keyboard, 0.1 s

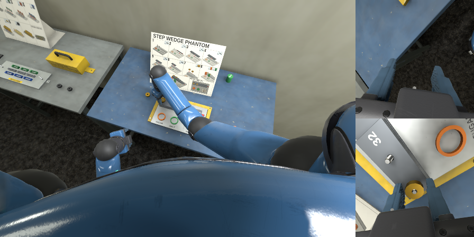R -89 752 459, 0 100 0, -69 0 -73, 38. L -250 697 211, -5 88 47, 23 47 -85, 61. Base. Head -7 66. Camera 821, 0 91 41, 100 0 0

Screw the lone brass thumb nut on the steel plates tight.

R> q10
